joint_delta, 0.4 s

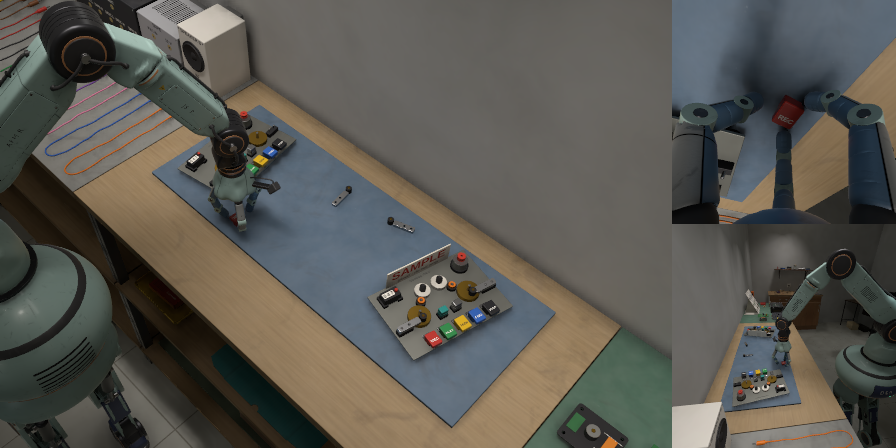R joints 108 45 104 9 33 154, -172 -478 882, 0 0 -100, 0 100 0, 47, tips 0 -31 147, 27 16 147, -27 15 147. Torso joints 310. Base. Camera -1022 118 2085, 43 -47 -77, -72 -69 2

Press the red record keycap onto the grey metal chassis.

R500502501501496499490t500505500i496497500m505497500 B500500500
